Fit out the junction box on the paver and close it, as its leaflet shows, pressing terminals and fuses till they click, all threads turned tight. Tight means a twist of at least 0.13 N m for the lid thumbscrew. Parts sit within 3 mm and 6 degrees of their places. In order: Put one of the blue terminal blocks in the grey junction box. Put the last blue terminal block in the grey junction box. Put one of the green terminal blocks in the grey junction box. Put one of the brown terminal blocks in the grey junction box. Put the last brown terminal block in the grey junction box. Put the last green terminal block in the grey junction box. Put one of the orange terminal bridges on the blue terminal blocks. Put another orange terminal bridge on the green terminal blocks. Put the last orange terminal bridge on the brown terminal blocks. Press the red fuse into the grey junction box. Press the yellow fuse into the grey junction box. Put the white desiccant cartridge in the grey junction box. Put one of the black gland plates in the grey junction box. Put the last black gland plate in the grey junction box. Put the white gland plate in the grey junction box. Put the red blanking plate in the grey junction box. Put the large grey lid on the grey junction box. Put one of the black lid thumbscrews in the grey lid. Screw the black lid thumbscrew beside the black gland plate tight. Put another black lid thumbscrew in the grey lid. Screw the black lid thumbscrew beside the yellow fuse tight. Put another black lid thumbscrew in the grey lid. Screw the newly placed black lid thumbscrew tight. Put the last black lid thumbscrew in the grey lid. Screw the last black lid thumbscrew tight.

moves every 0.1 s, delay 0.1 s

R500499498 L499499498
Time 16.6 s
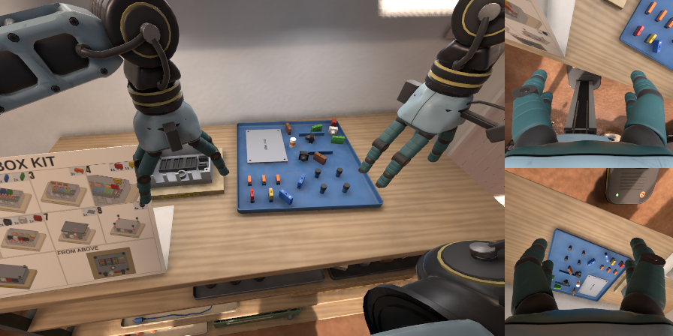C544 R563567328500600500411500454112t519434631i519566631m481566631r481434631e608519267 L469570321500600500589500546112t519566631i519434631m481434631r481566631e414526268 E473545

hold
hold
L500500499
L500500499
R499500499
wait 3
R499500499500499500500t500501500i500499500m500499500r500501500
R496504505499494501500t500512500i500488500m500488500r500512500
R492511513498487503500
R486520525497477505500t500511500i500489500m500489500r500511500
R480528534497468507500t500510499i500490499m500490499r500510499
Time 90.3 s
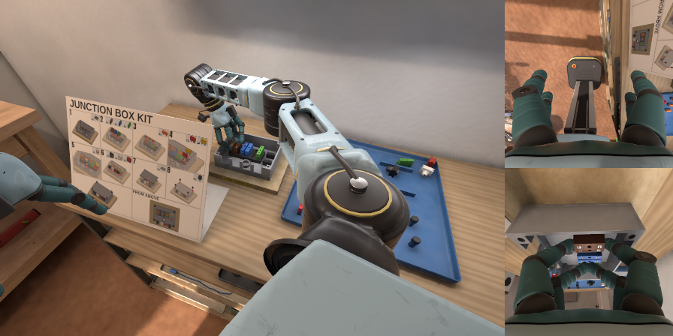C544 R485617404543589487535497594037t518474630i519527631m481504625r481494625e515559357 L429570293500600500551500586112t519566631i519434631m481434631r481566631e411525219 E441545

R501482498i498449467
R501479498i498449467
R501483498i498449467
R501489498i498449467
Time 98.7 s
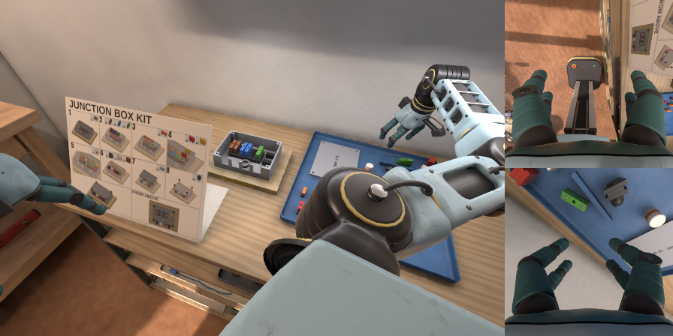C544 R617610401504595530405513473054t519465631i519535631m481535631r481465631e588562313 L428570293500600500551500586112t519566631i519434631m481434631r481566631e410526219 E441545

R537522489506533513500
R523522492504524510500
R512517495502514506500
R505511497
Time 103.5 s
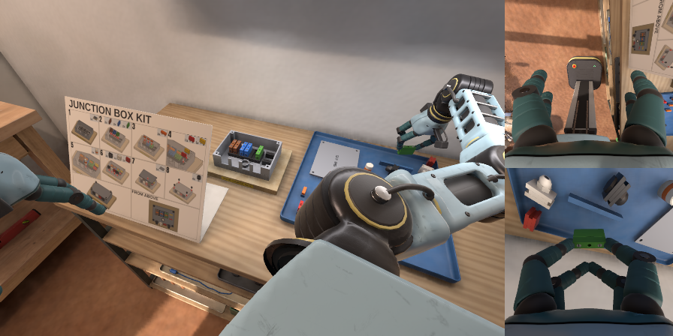C544 R621611400501594534400501501036t519474630i519527631m481504625r481495625e588563312 L428569293500600500551500586112t519566631i519434631m481434631r481566631e410526219 E441545

R420482519496476500500
R417491518497476500500
R415496515497476501500e493500517
R414498513498476501500e492501518
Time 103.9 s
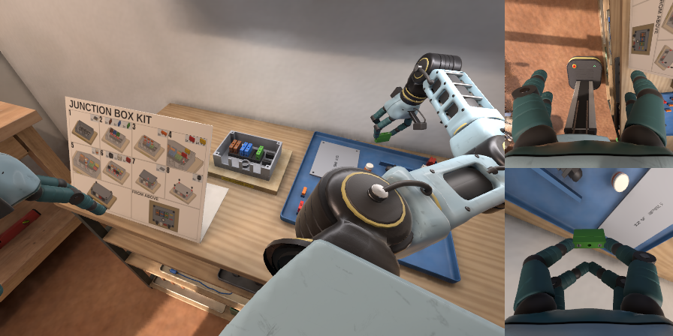C544 R598604406495595529403502478036t519474630i519527631m481504625r481495625e588561314 L428570293500600500551500586112t519566631i519434631m481434631r481566631e410526219 E441545

R413499509498476501500e490504522
R413499506498475501500
R412499503499475502500
R412499500499475502500
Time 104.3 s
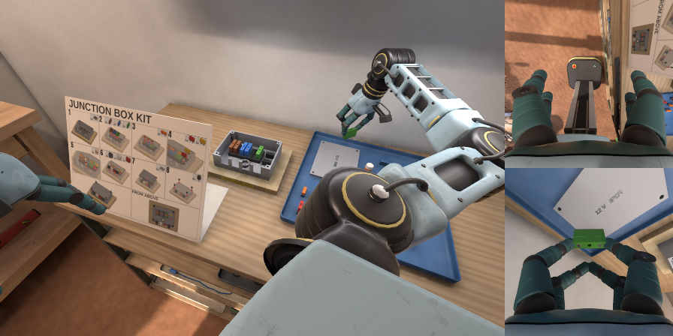C544 R568603409488596524413501451036t519474630i519527631m481504625r481495625e585561321 L428569293500600500551500586112t519566631i519434631m481434631r481566631e410526219 E441545

R413499496500475502500e487500522
R413499493500476502500e485502523
R414499490501476503500
R414498487501476503500
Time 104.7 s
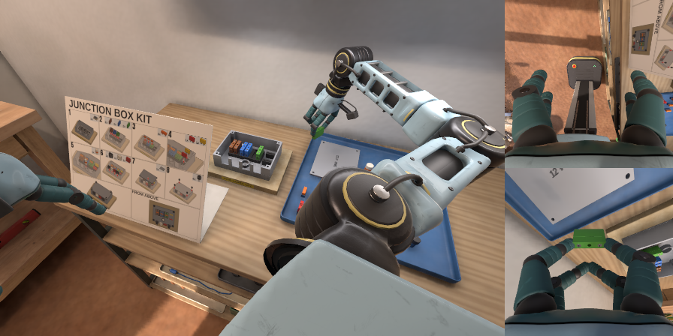C544 R545603409482596520426500433036t519474630i519527631m481504625r481495625e582561326 L428569293500600500551500586112t519566631i519434631m481434631r481566631e410526219 E441545

R415498484502476504500
R415499482502476504500
R418502481502477504500
R425506481502478504500e477496525
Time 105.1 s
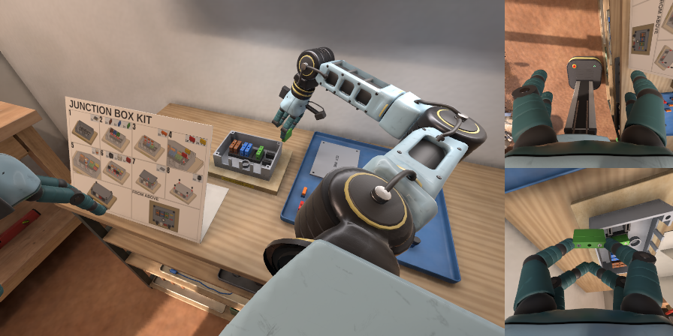C544 R519603405475595516444500417036t519474630i519527631m481504625r481495625e577560333 L428570293500600500551500586112t519566631i519434631m481434631r481566631e410526219 E441545

R442512484502483503500e481500519
R461516489502488503500e487499513
R479515493501493502500e492501507
R491511496e497499503
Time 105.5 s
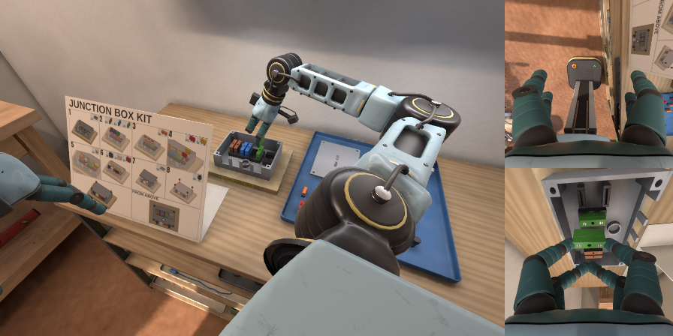C544 R498607400469594512463500407036t519474630i519527631m481504625r481495625e571558340 L428569293500600500551500586112t519566631i519434631m481434631r481566631e411525219 E441545

hold
hold
hold
hold
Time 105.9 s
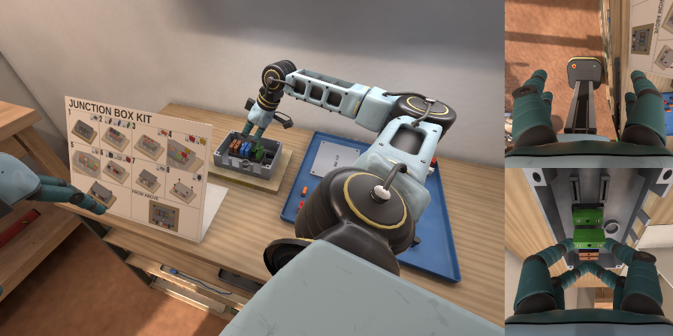C544 R496609399468594512465500406036t519474630i519527631m481504625r481495625e570558340 L428569293500600500551500586112t519566631i519434631m481434631r481566631e410525219 E441545

hold
R500505500500499500500
R500511501499499501500
R500517501
R500519500
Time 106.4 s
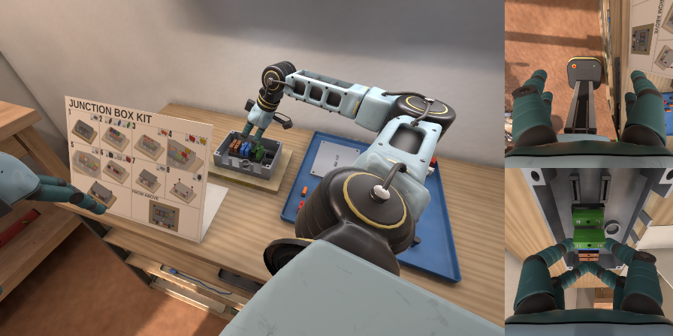C544 R496611400468594511465499406036t519474630i519527631m481504625r481495625e570558341 L428569293500600500551500586112t519566631i519434631m481434631r481566631e410525219 E441545

R500518499500499500500
R501514498
R501509498
hold
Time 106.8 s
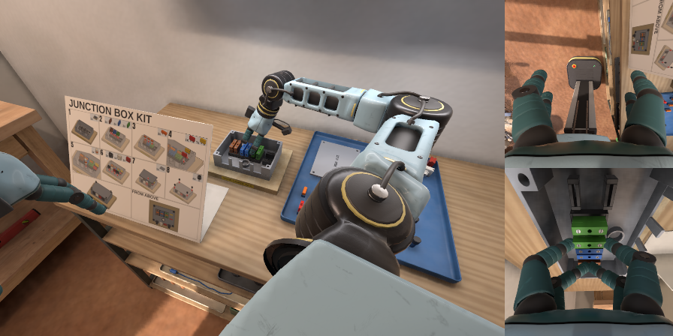C544 R496616400467594510466498406036t519474630i519527631m481504625r481495625e569558341 L428569293500600500551500586112t519566631i519434631m481434631r481566631e410525219 E441545

hold
hold
R500502499
R500505499
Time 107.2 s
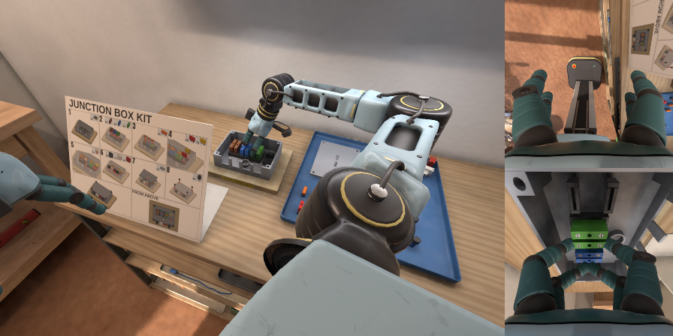C544 R496617400467594510466499406036t519474630i519527631m481504625r481495625e569558341 L428569293500600500551500586112t519566631i519434631m481434631r481566631e410525219 E441545

R500508499
R500510499
hold
hold
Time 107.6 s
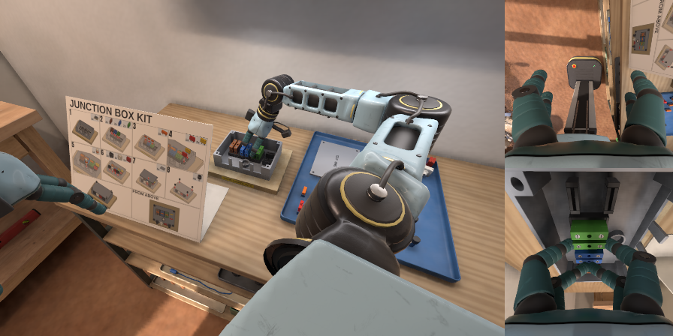C544 R496618401467594511466499406036t519474630i519527631m481504625r481495625e569558342 L428569293500600500551500586112t519566631i519434631m481434631r481566631e410526220 E441545

hold
hold
R500503499
R500499499t500527489i500458479m500479486r500521486
R500499499t500510498i500484496m500492496r500508496
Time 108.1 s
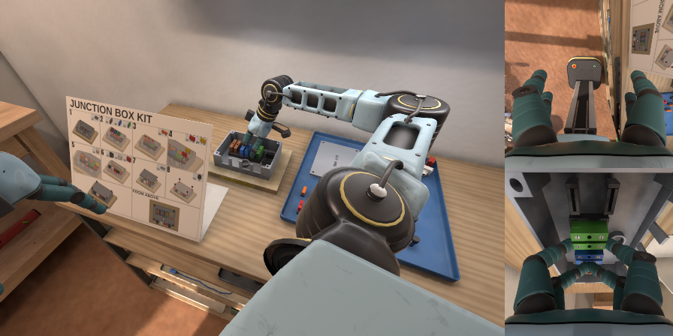C544 R496618401468594510466499406036t519475630i519527631m481504625r481495625e569558343 L428569293500600500551500586112t519566631i519434631m481434631r481566631e410526220 E441545

R500499499t500499500i500501500m500501500r500499500
Rt500497500i500503500m500503500r500497500
Rt500495500i500504500m500505500r500495500
Rt500491501i500507500m500519504r500482504
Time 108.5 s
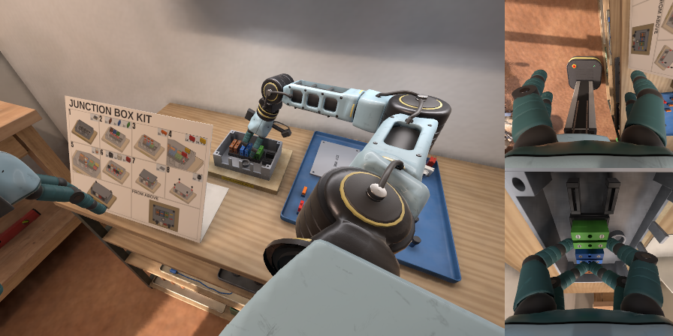C544 R496618400468594510466498406041t519473630i519530631m481507626r481493626e569557341 L428569293500600500551500586112t519566631i519434631m481434631r481566631e410525219 E441545

Rt500491501m500521505r500480505
Rt500497501i500501500m500520505r500481505
Rt500502500i500498500m500515503r500484503
Rr500489502
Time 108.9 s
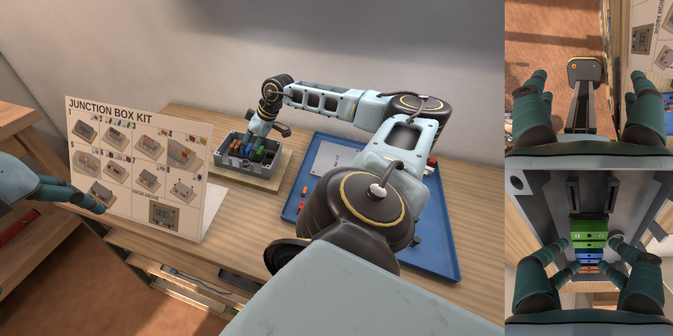C544 R496618400467594510466499406054t519465631i519535631m481527630r481474630e569557341 L428569293500600500551500586112t519566631i519434631m481434631r481566631e410525219 E441545

R501498499m500504501r500495501
R501491499m500501500
R501484498t500506500i500494500m500494500r500506500
R504476494500496499500t500512500i500488500m500488500r500512500
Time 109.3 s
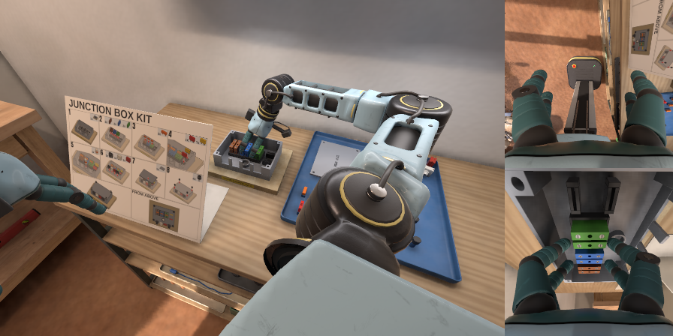C544 R496617400467594510466499406049t519467631i519533631m481532631r481467631e569557341 L428569293500600500551500586112t519566631i519434631m481434631r481566631e410525219 E441545

R509472488500491498500t500512500i500487500m500488500r500512500e506504494
R518475478501480496500t500506500i500494500m500495500r500506500e511506489
R526481468501470494500t500509498i500485496m500485496r500515496e515508484
R533489461501462494500t500504500i500496500m500496500r500505500
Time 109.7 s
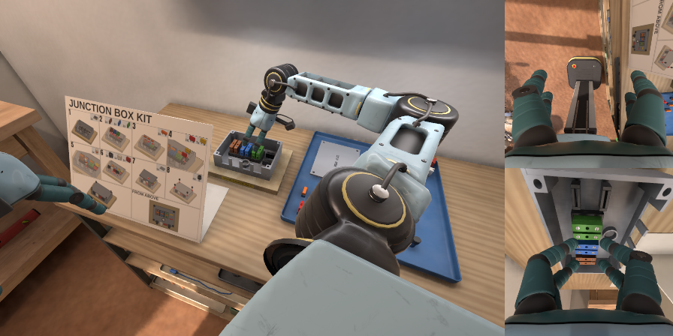C544 R499610397468594508474500404027t519479631i519522631m481522631r481478631e571558339 L428569293500600500551500586112t519566631i519434631m481434631r481566631e410525219 E441545

R537495456500458494500t500511497i500482494m500483494r500517494
R539498455499456495500t500499501i500501501m500501501r500499501
R541499454498455496500t500498501i500503501m500503501r500497501
R541500455498455498500e519506472
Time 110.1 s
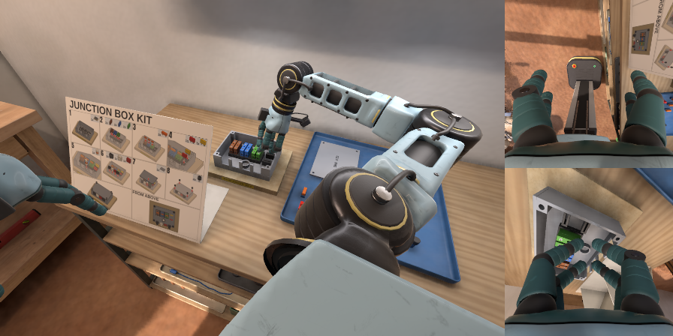C544 R511608384474596496520501402010t519486630i519511629m481511629r481489629e579561330 L428570293500600500551500586112t519566631i519434631m481434631r481566631e410526219 E441545

R542500455497455499500e519506470
R543503455496455501500e517507470
R543506456496455502500e515506470
R540513460495457504500e513500473
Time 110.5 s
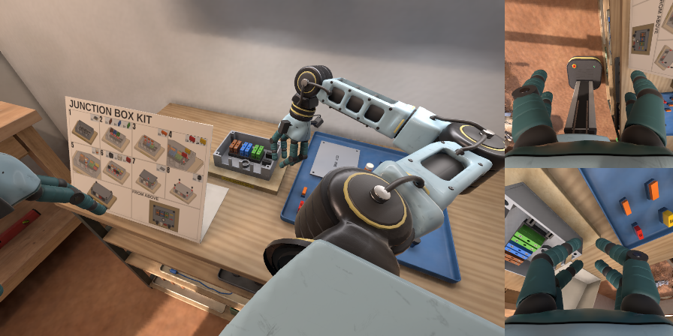C544 R522608372479597485557499418019t519482631i519517631m481517631r481483631e584562323 L428570293500600500551500586112t519566631i519434631m481434631r481566631e410526219 E441545

R535519466495460504500e511491478
R526522475495467504500e507489487
R517522484496476503500
R509516491498486502500
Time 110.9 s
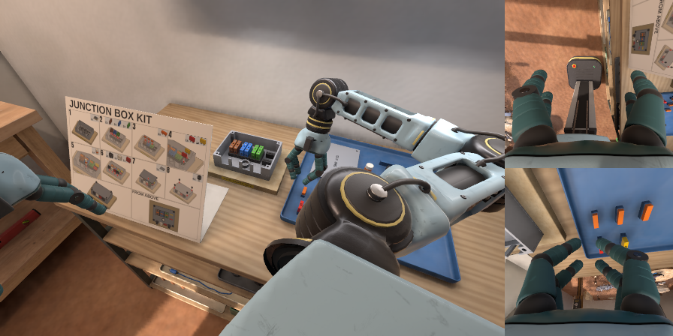C544 R533613361484595472586499450019t519482631i519517631m481517631r481483631e588561315 L428570293500600500551500586112t519566631i519434631m481434631r481566631e410526219 E441545

R504511496499493501500
hold
R501502498
hold
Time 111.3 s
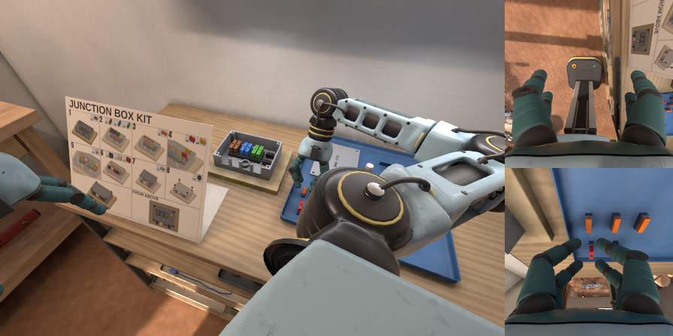C544 R535618359486594468592500461019t519482631i519517631m481517631r481483631e588560315 L428570293500600500551500586112t519566631i519434631m481434631r481566631e410526219 E441545

hold
R500507499
R500514499
R500520499
